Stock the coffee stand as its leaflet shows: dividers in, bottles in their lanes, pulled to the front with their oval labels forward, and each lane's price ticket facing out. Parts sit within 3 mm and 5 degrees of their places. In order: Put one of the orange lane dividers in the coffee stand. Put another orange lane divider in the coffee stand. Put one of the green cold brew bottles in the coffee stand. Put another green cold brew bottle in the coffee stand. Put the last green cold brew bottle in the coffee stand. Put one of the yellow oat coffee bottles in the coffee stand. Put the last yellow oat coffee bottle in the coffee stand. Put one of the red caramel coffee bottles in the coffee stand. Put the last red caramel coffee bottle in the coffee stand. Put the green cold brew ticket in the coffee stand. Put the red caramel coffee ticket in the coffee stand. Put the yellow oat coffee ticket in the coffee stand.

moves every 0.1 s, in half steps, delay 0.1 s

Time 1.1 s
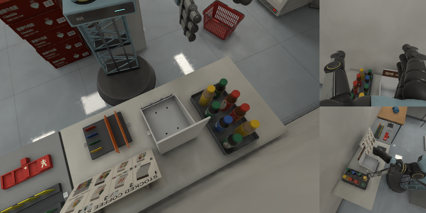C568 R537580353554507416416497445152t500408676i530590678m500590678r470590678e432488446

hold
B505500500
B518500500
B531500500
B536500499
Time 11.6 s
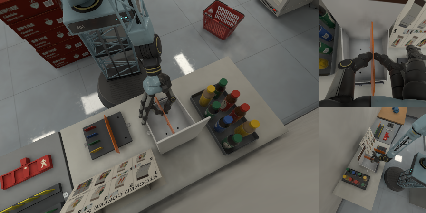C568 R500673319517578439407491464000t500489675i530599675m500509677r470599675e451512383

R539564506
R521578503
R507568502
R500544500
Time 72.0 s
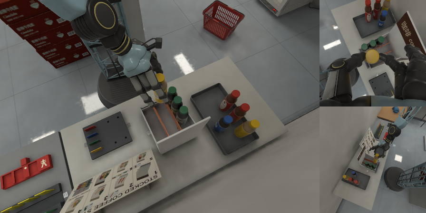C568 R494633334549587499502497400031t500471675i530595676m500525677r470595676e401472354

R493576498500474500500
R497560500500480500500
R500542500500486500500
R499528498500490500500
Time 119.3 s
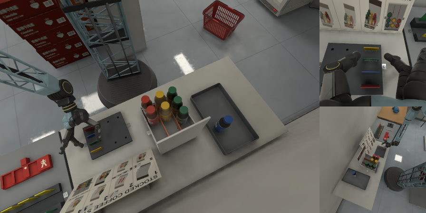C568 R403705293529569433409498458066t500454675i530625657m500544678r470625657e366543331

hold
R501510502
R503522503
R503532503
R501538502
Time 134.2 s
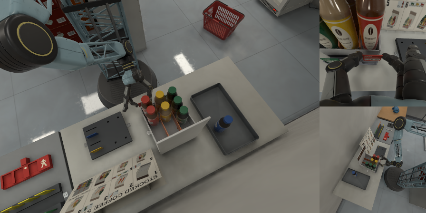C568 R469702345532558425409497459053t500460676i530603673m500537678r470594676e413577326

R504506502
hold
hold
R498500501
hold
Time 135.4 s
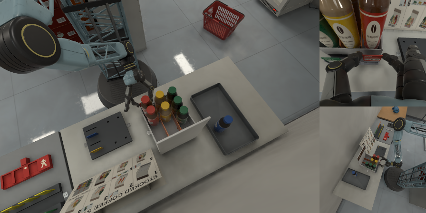C568 R470704345532557425409498459053t500460676i530603673m500537678r470594676e414579327

R503502500
R502504499
R502508499
R500512497
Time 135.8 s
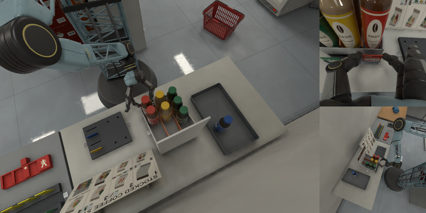C568 R470705345532558425409497459053t500460676i530603673m500537678r470594676e415579327

R500514497
R500518500
R498522501
R498524501
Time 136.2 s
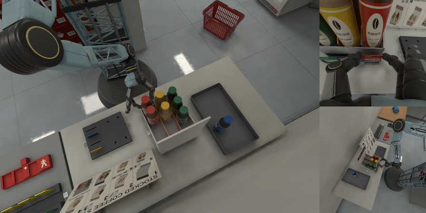C568 R471708345532558425409497459053t500460676i530603673m500537678r470594676e415581327

R500520500
R500512500
hold
hold
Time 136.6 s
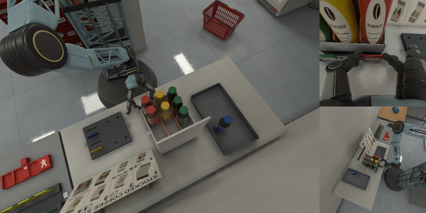C568 R471712345532558425409497459053t500460676i530603673m500537678r470594676e415585328

Rt500505499i500504498m500493499
Rt500502500i500501499m500498500
Rt500499500i500499500m500501500
Ri500499501
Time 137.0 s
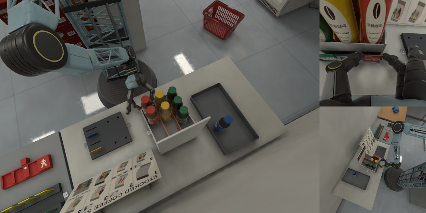C568 R471712345532558425409497459054t500460676i530604673m500538678r470594676e415585328

Rt500499500i500496502
Rt500498500m500501500
Rt500496500i500501500m500504500r500504498
Rt500495500i500502499m500505500
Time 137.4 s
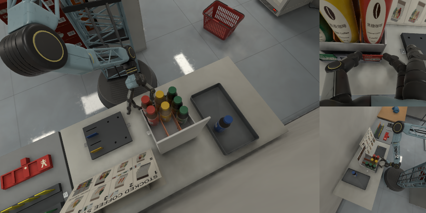C568 R470712345532558425409497459057t500458676i530600675m500539678r470594676e415585328

Rm500503500
Rt500496500i500502499
Ri500501500
Ri500501499
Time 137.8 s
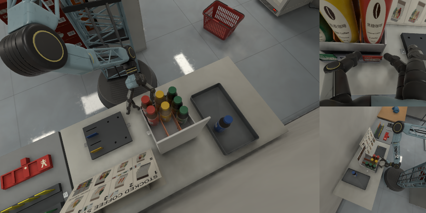C568 R470712345532558425409497459064t500455676i530604673m500542678r470598675e415585328

Ri500502499
Ri500503498
hold
R500498500t500498500i500509494m500501500r500508496
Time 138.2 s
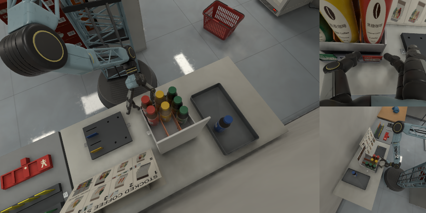C568 R470712345532558425409497459065t500454676i530603674m500542678r470598675e415585328

R500486500i500511492r500517490
R500472500t500499500i500517488r500520488
R494466500t500501500r500517488
R483466502i500510492r500510492
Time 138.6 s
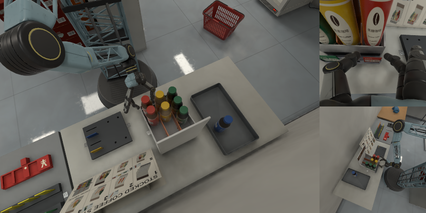C568 R470708345532558425409497459067t500453676i530612667m500543678r470616664e415582328

R458476507501500502500t500502500r500505496
R437484507i500505496r500503497
R428490496t500501500i500505496
R426496482502500499500r500505496e458472494
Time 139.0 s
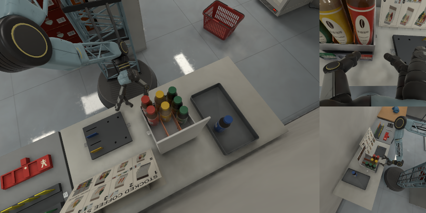C568 R460703346532559426409497459066t500454676i530617663m500543678r470619662e410577326

R424498455503498500500i500505495r500505496
R417498429i500504496
R419496412501500502500i500505496r500504496
R423496408i500503497
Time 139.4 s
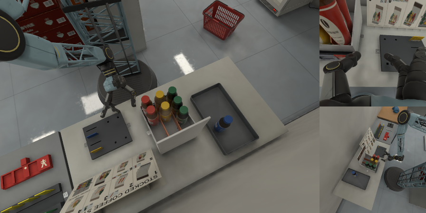C568 R443703335532560427409498458066t500454676i530620661m500543678r470623659e399568325

R429496402504500502500i500505496e457434500
R431496401i500502498e463436503
R432494400e464442504
R434496399504500502500e464452507
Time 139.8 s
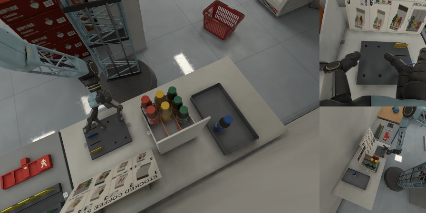C568 R428702313532561428409498458066t500454676i530624657m500543678r470624657e388554325

R434496399e467456507
R435496403e470466508
R444500416501500502500
R455508433
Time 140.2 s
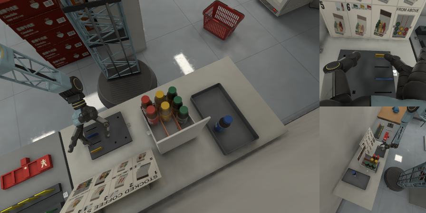C568 R413702292532562429409498458066t500454676i530625657m500543678r470625657e380545327

R472510458501500502500
R486514480
R496510493
R499506496
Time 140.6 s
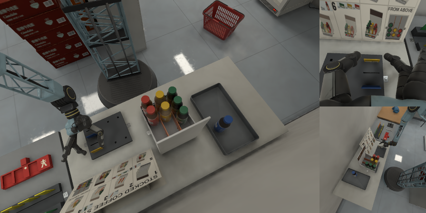C568 R408705284532563429409498458066t500454676i530625657m500543678r470625657e377545327

hold
hold
hold
R501510502
R501524502500502500500
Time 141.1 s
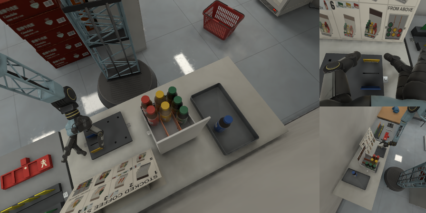C568 R408705283532563429409498458066t500454676i530625657m500543678r470625657e377546327

R500534503
R501538502
R501534502
R500524500
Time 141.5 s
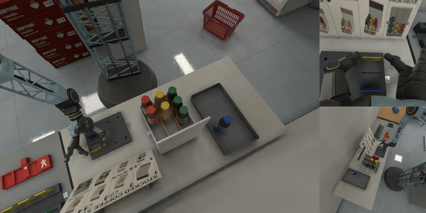C568 R408712284531563429409498459066t500454676i530625657m500543678r470625657e377553327

R498512501
hold
hold
hold
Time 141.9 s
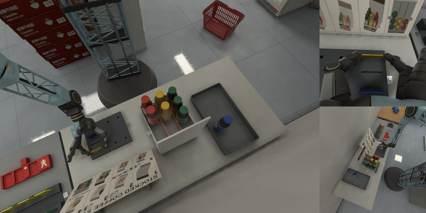C568 R408715284531563429409498459066t500454676i530625657m500543678r470625657e376556327

Rt500502500m500498500
Rt500505500m500495500
Rm500495500
Rt500505500m500495500
Rt500505500m500495500
Rt500505500
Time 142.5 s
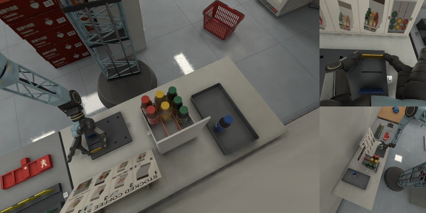C568 R408715284531563429409498459056t500458676i530625657m500538678r470625657e377556327

Rt500502500i500499501m500496499r500499501
Rt500504499i500493506m500491498r500494505
R500496500t500505499m500490498r500493506
R500484500t500507499i500492506m500489498r500492506
R500470500i500492506m500490498r500492506
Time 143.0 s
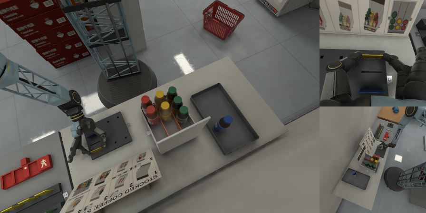C568 R408714284531563429409498459054t500460676i530619662m500537678r470619661e377556327

R500460500i500492506r500492506e509458495
R503456503i500492505r500492505e514454498
R516462515i500492505r500492505e510462499
R530474535i500492505r500492505
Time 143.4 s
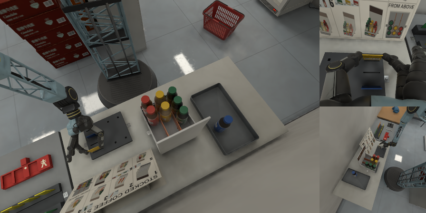C568 R408706284531563429409498459053t500460676i530609669m500537678r470609668e378548327

R547480557500500500500i500492505r500492505
R561488580i500492505r500492505
R570488590i500494503r500492504
R574490595e547516491
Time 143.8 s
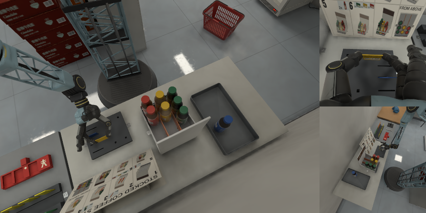C568 R419702299531564429409498459053t500460676i530600674m500537678r470600674e382545326

R572492596e550524491
R573494598i500498501r500498501e549532492
R575494596e553540494
R575492594
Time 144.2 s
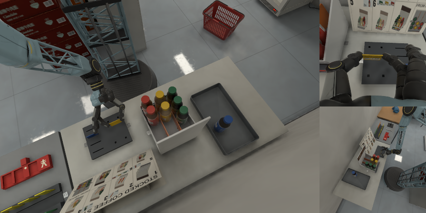C568 R435700319531564429409498459053t500460676i530597676m500536678r470596676e393549324

R580492593
R580494593
R583492590
R587492583
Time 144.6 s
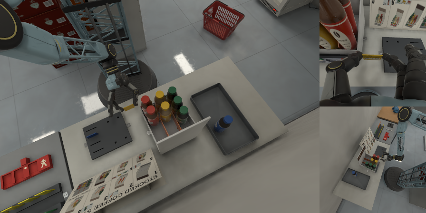C568 R452697340531564429409498459053t500460676i530596676m500536678r470595676e405559324

R588492569e575542507
R588492553500500500500
R587496528
R580502507
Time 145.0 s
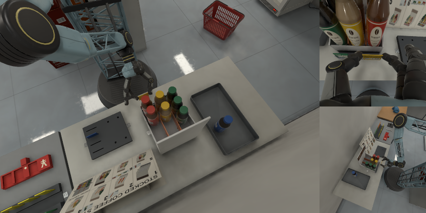C568 R472696353530564429409497459053t500460676i530596676m500536678r470595676e420569326

R564516498
R548528498
R527530498
R510526499
